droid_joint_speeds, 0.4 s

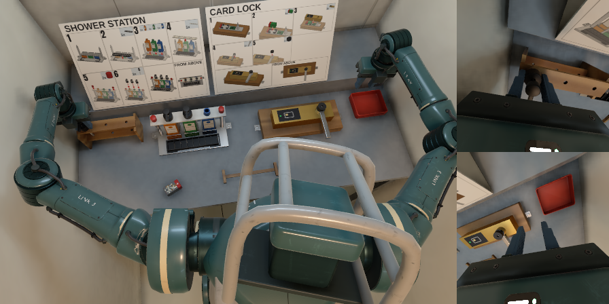R joints 84 44 -83 61 -95 90 17, 580 -357 191, 1 0 -100, 0 -100 0, 34. L joints 98 68 -123 58 -73 70 -4, 460 592 124, 1 0 -100, 16 -99 1, 31. Torso joints 443. Base. Camera 8 100 1089, 35 0 -94, 0 -100 0

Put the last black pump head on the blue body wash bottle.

[0.00, 0.01, 0.00, 0.01, 0.00, 0.00, 0.00, 0.69, 0.12, 0.05, 0.01, 0.07, -0.07, 0.11, 0.04, 0.86, 0.000, 0.000, 0.000, 0.000]
